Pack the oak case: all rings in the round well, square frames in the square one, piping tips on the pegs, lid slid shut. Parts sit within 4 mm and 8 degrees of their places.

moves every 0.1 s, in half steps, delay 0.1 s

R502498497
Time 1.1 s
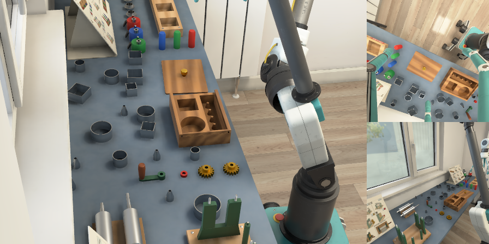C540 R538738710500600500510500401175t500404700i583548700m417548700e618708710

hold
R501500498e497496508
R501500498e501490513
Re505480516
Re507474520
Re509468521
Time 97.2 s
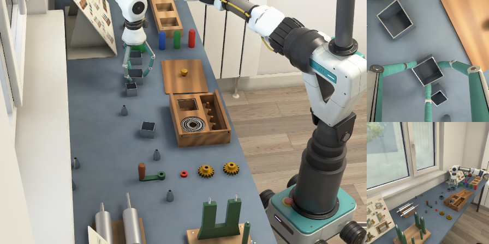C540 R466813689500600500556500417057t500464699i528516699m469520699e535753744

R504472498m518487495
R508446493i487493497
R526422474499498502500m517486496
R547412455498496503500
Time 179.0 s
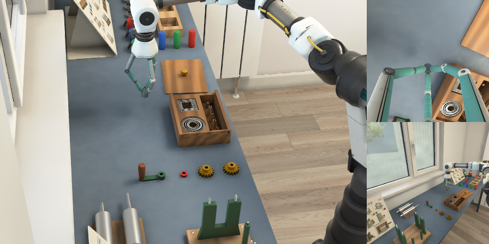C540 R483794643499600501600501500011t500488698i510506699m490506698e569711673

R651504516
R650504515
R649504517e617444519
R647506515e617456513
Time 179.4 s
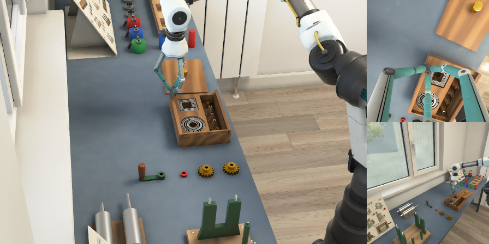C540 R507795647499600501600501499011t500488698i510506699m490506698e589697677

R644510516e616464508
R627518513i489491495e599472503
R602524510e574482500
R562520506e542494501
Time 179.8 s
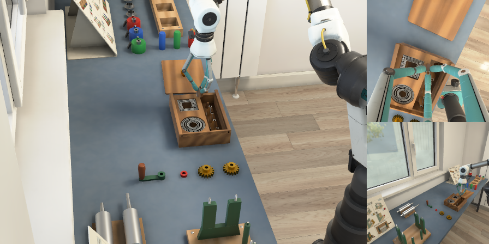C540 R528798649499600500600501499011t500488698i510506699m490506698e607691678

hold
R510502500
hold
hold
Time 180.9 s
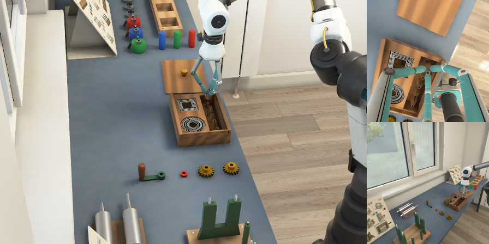C540 R532800650499600500600501499011t500488698i510506699m490506698e610691678

R501498498
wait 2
R501514498501500498500
R501528498
R500540497
R500542497
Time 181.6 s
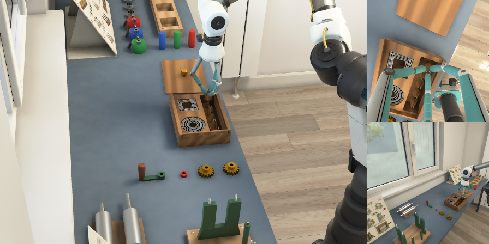C540 R532803650500600500600500499011t500488698i510506699m490506698e607692678

R501534498
R503522500t500506498i491494496m508495497
Rt500502499i497498499m503498499
Rt500499500i501500500m499500500
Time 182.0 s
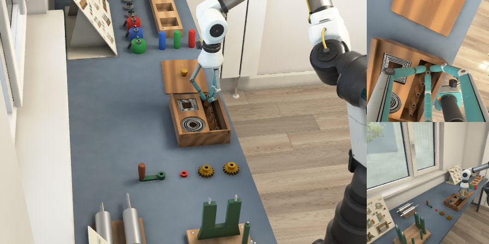C540 R532808650500600500600500499011t500488698i510506699m490506699e605693679

Rt500499500i501501500m499501500
R502498497m499501500
hold
Rt500499500i502501500m498501500
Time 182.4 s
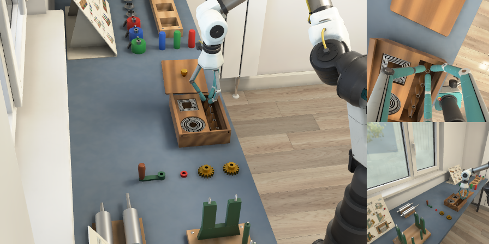C540 R532808650500600500600500499014t500486698i512507699m489507699e605693679

Rt500498501
Rt500498501m498501501
hold
Rt500499500
R500484500500502500500i501500501
R499462504
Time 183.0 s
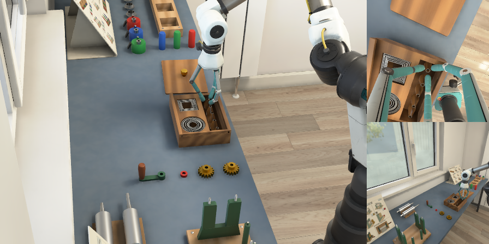C540 R532808650500600500600500499020t500484699i514508699m486508700e605693679

R493450520500512500500t500494500i505503500m495503500e517496500
R484458543500526500500t500490500i509505500m492505500e512500501
R475474561500540500500t500492500i507504500e500506503
R472490569500548500500
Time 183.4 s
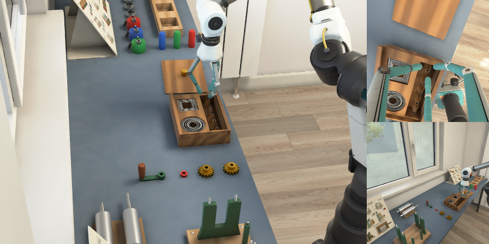C540 R529802655500600500599500488037t500475699i522512700m479513700e608692678

R473498567500550500500
R476500564500550500500
R477502562502550501500
R476504560502550501500
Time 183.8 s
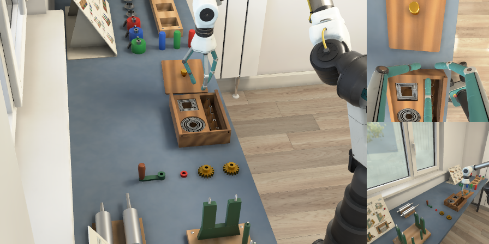C540 R525802666501600500592499461039t500474699i522513700m478513700e606692678

R478504558502548501500
R477504555500548500500
R478504558500548500500e475520504
R478504558500550500500
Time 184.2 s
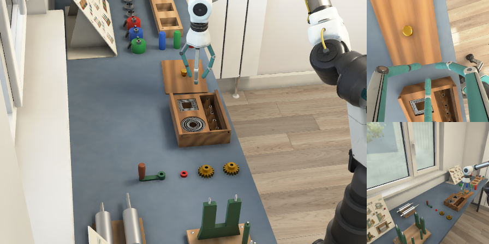C540 R521803675501600500578499437039t500474699i522513700m478513700e603693678

R476504560502550501500
R476506560502550501500
R474506563502550501500
R473508567502550501500
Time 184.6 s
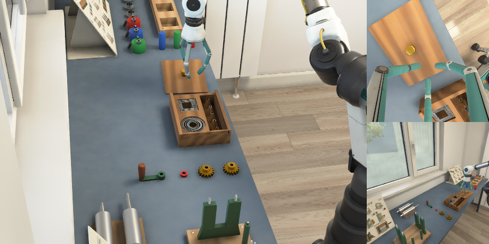C540 R516804685501600500557499418039t500474699i522513700m478513700e599695679

R473510567502544501500
R475512566502534501500
R480512552500522500500
hold
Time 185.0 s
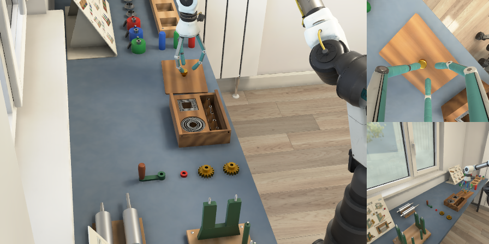C540 R512807696500600500538500408039t500474699i522513700m478513700e593698679

R496502512
R500496503502502501500
R503496500
hold
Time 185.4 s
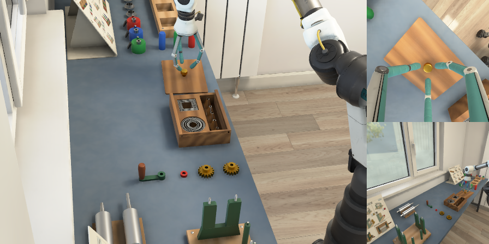C540 R511807698500600500536500407039t500474699i522513700m478513700e592698678

R502500497
R502516497
R502534497t500502500i498499500m502499500e486530505
R502542497t500503500i495497499m505497499
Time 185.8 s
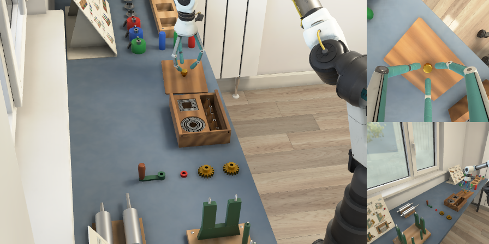C540 R511809698500600500536500407038t500474699i522512700m478513700e592699679

R501538498t500508498i489494497m511493497
R501524498t500501500i500501500m499500500
Ri504502501m496502501
Ri505503501m495503501
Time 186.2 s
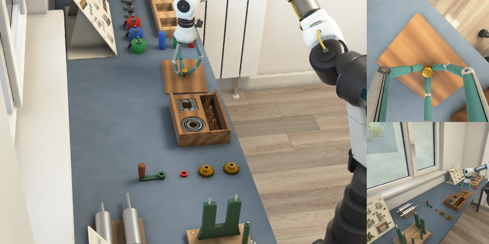C540 R511815698500600500536500407031t500478699i519511699m481511699e591702679

R502498497t500502500i498499500m502499500
Rt500504500i496498500m504498500
Rt500504500
Rt500504500i497498500m504498500
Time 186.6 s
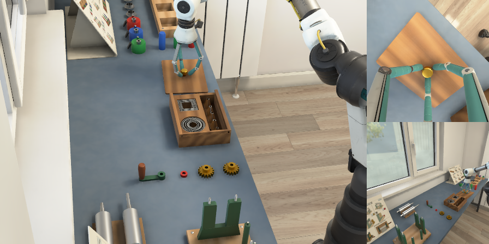C540 R511815698500600500536500407025t500481699i516509699m484510699e591702679

Rt500501500m502499500
Rt500507498i491495497m509495497
Rt500513495i484491493m516490493
Rt500516494i481489492m519489492
R501492498502498501500
R502472497502496501500t500514495m519489492
R503448492502494501500
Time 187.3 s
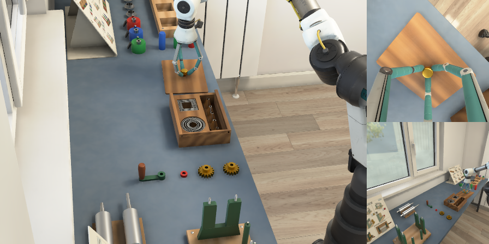C540 R511815698500600500536500407020t500483698i514508698m486509699e591702679

R509422474500486500500t500513496m518488492
R513412452500480500500
R515434435500478500500
R515464432500482500500
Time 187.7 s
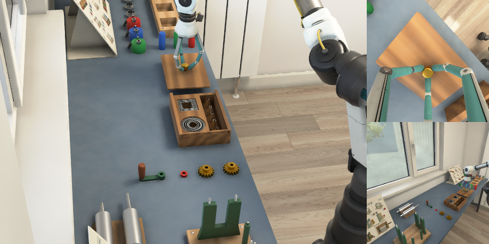C540 R512804694500600501544501410020t500483698i514508698m486509699e596695678

R511488451
R507498473
hold
hold
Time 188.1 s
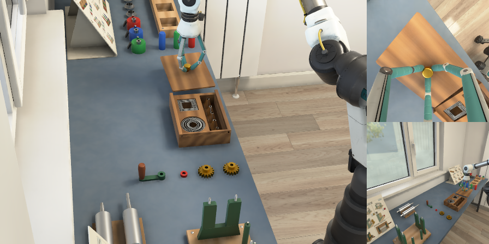C540 R514802686500600501549501413020t500483698i514508698m486509699e597693678

hold
R506496482496500499500e496516505
R508498469493500500500
R509500467
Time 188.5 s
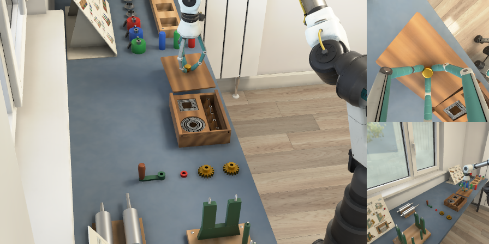C540 R514802684500600499549499413020t500483698i514508698m486509699e598694678

R505502479
R504504491
R502506494
R496504495
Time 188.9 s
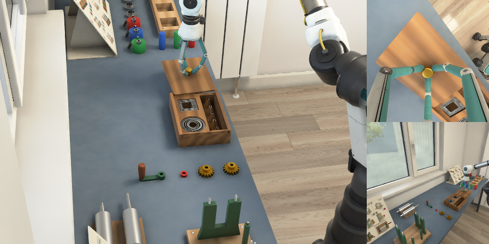C540 R515803682500600497549498413020t500483698i514508698m486509699e598694678

R492500494
R486496495
R485496494
R491496491500502500500
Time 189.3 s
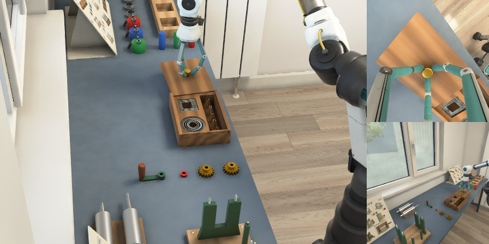C540 R513803681500600497549498413020t500483698i514508698m486509699e596695678

R499496487502504501500
R506494485502506501500
R510494483502506501500
R514494478500508500500
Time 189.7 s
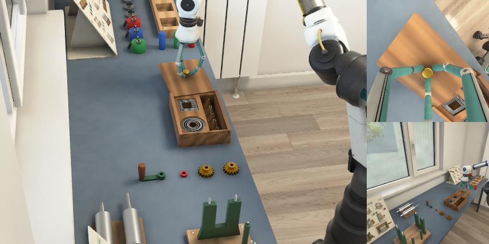C540 R513803679500600498547498412020t500483698i514508698m486509699e596694678

R516496475500508500500
R518494471500508500500
R520494473500508500500
hold
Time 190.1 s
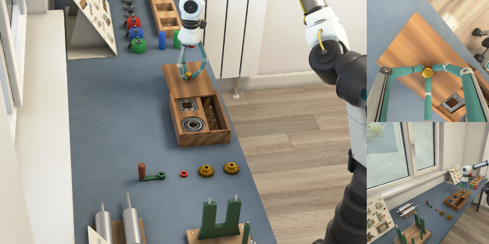C540 R515803675500600498543498410020t500483698i514508698m486509699e598692677

R510496490
hold
hold
hold
R505494476
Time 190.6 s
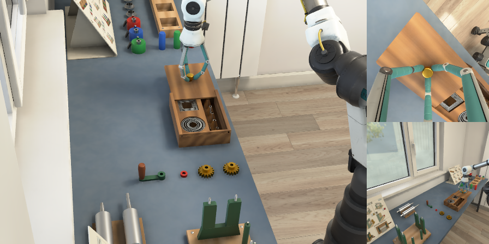C540 R516803674500600498542498409020t500483698i514508698m486509699e598691677

R509494454e496504502
R514494426
R516494410i482491493m518487492
R519496400
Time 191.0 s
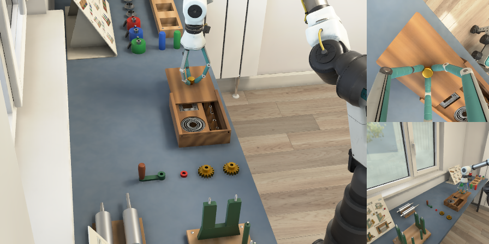C540 R518803665500600498542498409020t500483698i514508698m486508699e598690677

R518496397
R519496395
R518496397e478502496
R517496396
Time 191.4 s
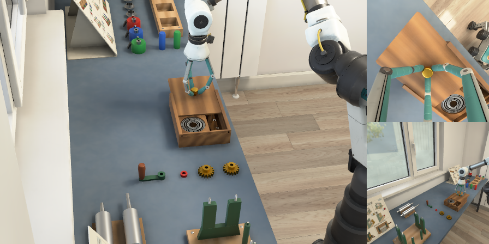C540 R520803648500600498542499409020t500483698i513508698m486508699e596687675

R517496399
R516496413
R512496432
R510496455
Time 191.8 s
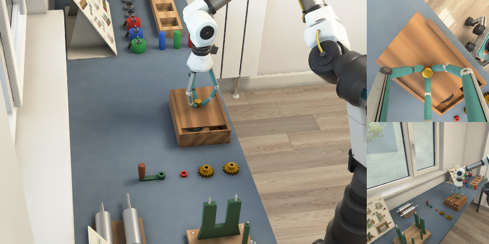C540 R523803634500600498542498409020t500483698i513508698m486508699e592687674

R507496470497500500500
R505496479
R503496485
R504496491500500500500
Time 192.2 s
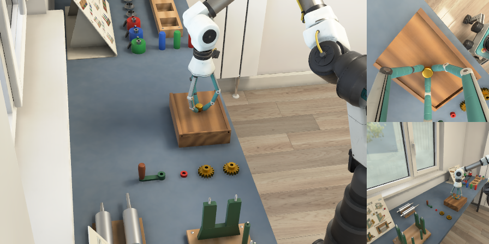C540 R523803630500600497542498409020t500483698i513508698m486508699e591687674

hold
Ri483489493
hold
hold
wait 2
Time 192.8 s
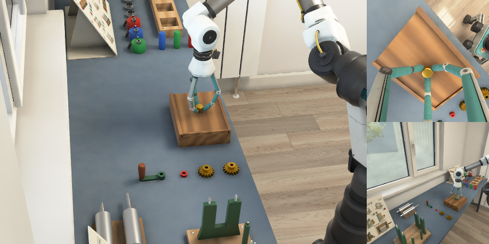C540 R524803630500600498542498409020t500483698i514508698m486508699e590687674

hold
R504496498
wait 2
Rt500507498i491495497m509494497
Rt500501500i500500501m500500501
Rt500499500i501500500m499500500
Rt500499500i501501500m499501500
Rt500499499i501501499m499501499
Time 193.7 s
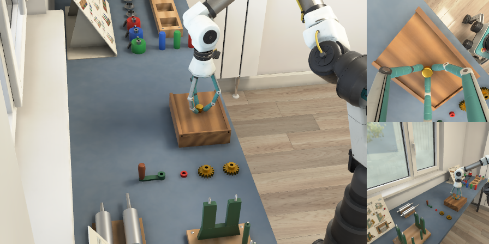C540 R524803629500600497542498409025t500480699i516509699m484509699e590687674

R501498498t500498500i502501500m498501500
Rt500495500i505503500m495503500
Rt500495501i505503501
R503498500t500497501
Ri502501500
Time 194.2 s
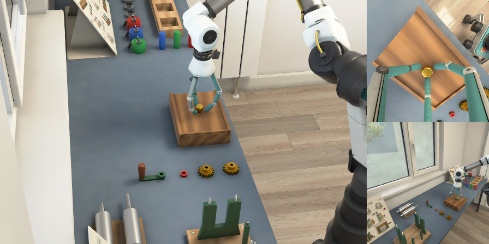C540 R524803629500600497542498409037t500474700i521512699m479512699e590687674

R503484500i501501500
R503458500m499501500
R501424498t500495500i505503500m495503500e530486500
R504392498t500489500i510506500m490506500e541478498
R504380498t500490500i510506500m491506500e542476496
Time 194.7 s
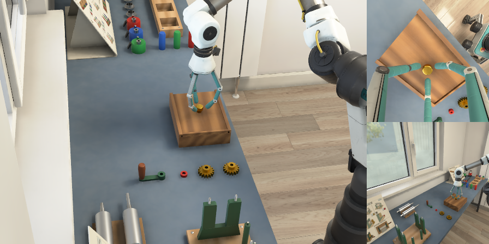C540 R524796629500600498542498409044t500471700i525514699m475514699e594685674

R504388498t500494500e535476496
R504416498i502501500e522484496
R501450498
hold
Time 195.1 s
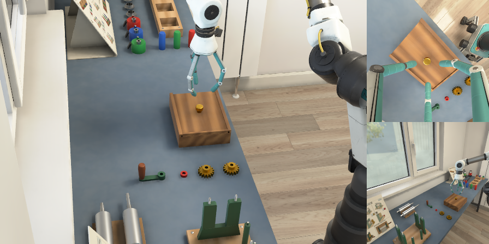C540 R524779629500600498542498409062t500463700i532519699m468519699e600681673

hold
hold
hold
hold
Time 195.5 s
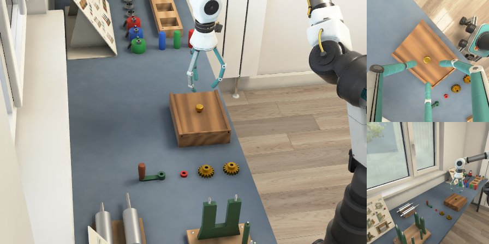C540 R524778629500600498542498409062t500463700i532519699m468519699e600681673

hold
hold
hold
hold
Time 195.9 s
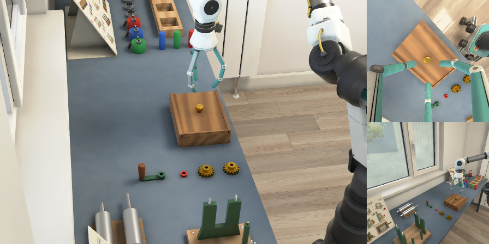C540 R524778629500600498542498409062t500463700i532519699m468519699e600681673

hold
hold
hold
hold
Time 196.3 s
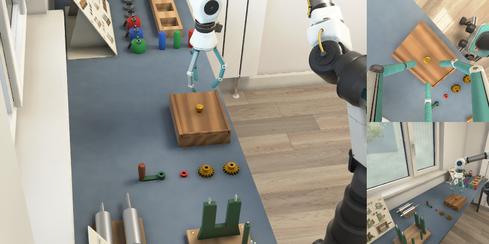C540 R524778629500600498542498409062t500463700i532519699m468519699e600681673

done
